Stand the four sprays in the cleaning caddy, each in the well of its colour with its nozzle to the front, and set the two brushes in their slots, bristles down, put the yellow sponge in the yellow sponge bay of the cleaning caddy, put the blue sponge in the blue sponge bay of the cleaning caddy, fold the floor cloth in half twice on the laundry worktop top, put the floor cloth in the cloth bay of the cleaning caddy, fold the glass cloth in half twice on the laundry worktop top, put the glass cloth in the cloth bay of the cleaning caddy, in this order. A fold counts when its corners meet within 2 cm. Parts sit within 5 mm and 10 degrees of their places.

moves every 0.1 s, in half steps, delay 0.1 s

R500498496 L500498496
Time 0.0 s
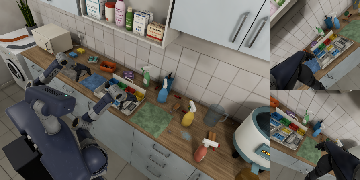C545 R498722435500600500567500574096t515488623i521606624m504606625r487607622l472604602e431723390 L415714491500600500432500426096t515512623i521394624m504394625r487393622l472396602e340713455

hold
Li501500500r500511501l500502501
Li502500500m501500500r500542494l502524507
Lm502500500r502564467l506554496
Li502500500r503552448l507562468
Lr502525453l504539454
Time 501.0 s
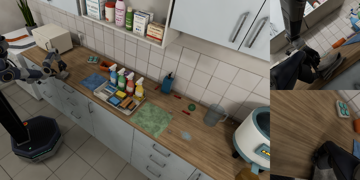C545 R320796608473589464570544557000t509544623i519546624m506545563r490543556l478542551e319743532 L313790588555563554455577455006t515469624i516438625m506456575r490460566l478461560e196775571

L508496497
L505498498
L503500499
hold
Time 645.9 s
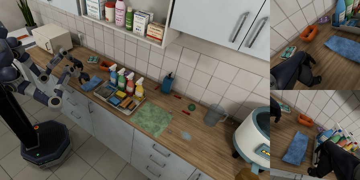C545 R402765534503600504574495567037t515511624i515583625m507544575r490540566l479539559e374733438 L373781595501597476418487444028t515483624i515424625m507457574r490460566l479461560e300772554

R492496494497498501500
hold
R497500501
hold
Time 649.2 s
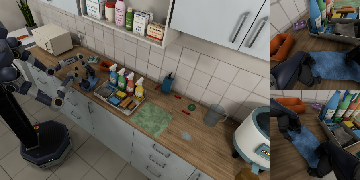C545 R394793549472592526595523521035t515511624i515579625m507544575r490540566l479539559e367751453 L401793582487592462405478479028t515483624i515424625m507457574r490460566l479461560e319758560

R511500492499476502500i499506500 L454502494499476502500
R510500494500476500500i499506500 L452504488498476504500i499500501
R508502493500476500500i499506500 L451504486499476502500
R507502495500476500500 L448502482501476503500
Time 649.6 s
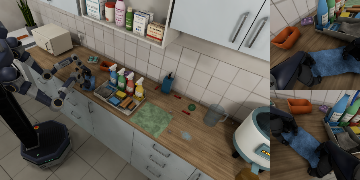C545 R397793547467592520589523538036t515511624i515582625m507544575r490540566l479539559e368749451 L392793580495592460410478462028t515483624i515423626m507457574r490460566l479461560e310766555

R506502497500476500500e508486497 L448504479500476504500
R504502497500476500500 L451504477498476504500i500501500
R504502497500476500500 L455504474499476502500i500501499
R503502499499478502500i500505501 L458504472499478502500
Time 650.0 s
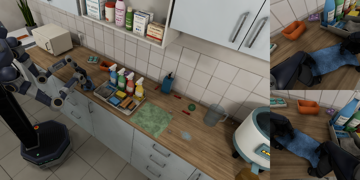C545 R398793546465592515582523552036t515511624i515582625m507544575r490540566l479539559e369747450 L384793576501592460418478448028t515483624i514423626m507457574r490460566l479461560e299773550

R500502500499480502500 L462504473499480502500i500501499
R499502502500482500500 L466504475499482502500
R498502504498484499500 L470502475499484502500
R498502504497486501500 L475502478499486502500
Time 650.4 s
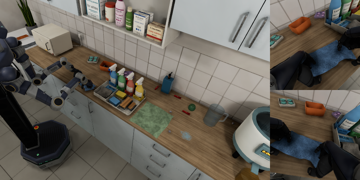C545 R399793546463593509573523565037t515511624i515583626m507544575r490540566l479539559e370746451 L375793570508592461428478434027t515483624i515424625m507457574r490460566l479461560e288777548

R498504504499488502500i500503499 L481502481499488502500
R496504503499492502500 L488502489
Li500500501
Ri500503500
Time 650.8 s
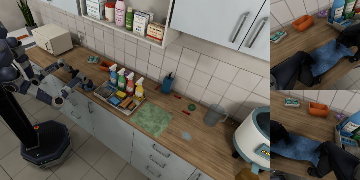C545 R399793547462593506568523570037t515511624i515584625m507544575r490540566l479539559e371745452 L373793567510592461432478430027t515483624i515424625m507457574r490460566l479461560e283778547

Ri500502500 L496502500
R495500502
R495494502 L496494498
R496484503i500501500 L497484501
R505478507496500498500 L501478512499500502500
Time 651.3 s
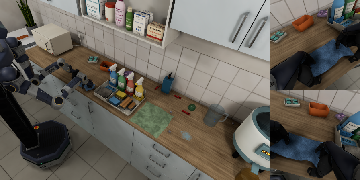C545 R399792547462592506568524570038t515511624i515585625m507544575r490540566l479539559e371745452 L372792567510592461432478430028t515483624i515424626m507457574r490460566l479461560e284778547

R516476513493500496500i500499500 L505476525499502502500e539488494
R527484521491500495500i500498500 L506482539498504504500
R535494527490498493500e519464550 L509492548500504504500
R535500527489500492500 L511498549500504504500
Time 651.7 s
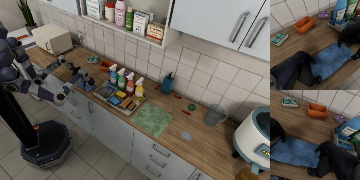C545 R404789550465593501568525569037t515511624i515584625m507544575r490540566l479539559e374741457 L374788573507592460432475431028t515483624i515424626m507457574r490460566l479461560e290776547

R529502522490500493500i500499500 L507500542500502504500
R518506514494500495500 L503506529501502503500
R508510506 L502512514
R502516501 L500514504
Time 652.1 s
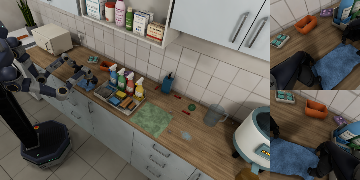C545 R410790554469595494569527567037t515511624i515583625m507544575r490540566l479539559e376735466 L376790582503592460431473433028t515483624i515424626m507457574r490460566l479461560e297774549

R498516499500500500500 L497516501
R498514499 L498514499
R498512499 L498512499
L496508500
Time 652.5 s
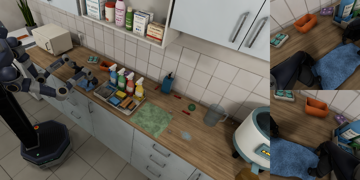C545 R410793554469595494569527567036t515511624i515582625m507544575r490540566l479539559e375736468 L376793582504592460431474433027t515483624i515424626m507457574r490460566l479461560e295774549

R497504496 L494502499i500500499
R498504495 L491500500i500499499
R499504493 L490500502
R498504490 L489500503
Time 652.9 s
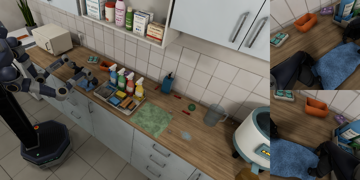C545 R410793554469595495569526567036t515511624i515581625m507544575r490540566l479539559e375737467 L375793582504592461431474433027t515483624i515424625m507457574r490460566l479461560e294775549

R498502490i499502501 L489500503
L493500501
R498504495
Ri499502500
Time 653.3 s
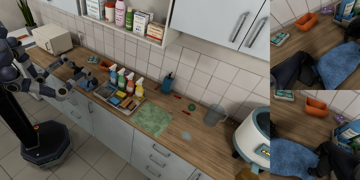C545 R410793553469595495569526567036t515511624i516582625m507544575r490540566l479539559e375737466 L373793583504592460431474433028t515483624i515423625m507457574r490460566l479461560e293775549

hold
Ri499502499 Li499500501
hold
Li499501501
L496502500
Ri498502500 L495502502
R501504494 L493502505
R502504492 L492502507i500500499
R504504493 L489502508
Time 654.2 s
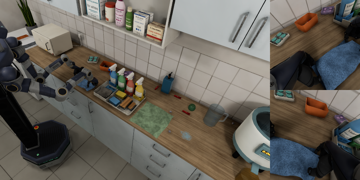C545 R410793553469595495569526568036t515511624i515582625m507544575r490540566l479539559e375737466 L373793583504592461431474433027t515483624i515424626m507457574r490460566l479461560e293775550

Li500499499
Ri499503500 L496500503
hold
Ri499504500
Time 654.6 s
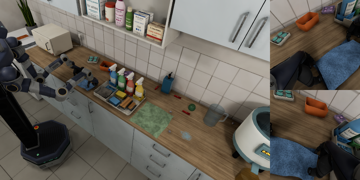C545 R411793553469595495569526568036t515511624i515581625m507544575r490540566l479539559e375737466 L371794584504592461431474433027t515483624i515425625m507457574r490460566l479461560e292776550

Li499498501
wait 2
L501502498
Ri499504501 Li500498500
Li500497500
hold
Ri499505500
R498502495 L498498499t500504500i500493500
R499488493497502501500 L500484500t500506500i500490500
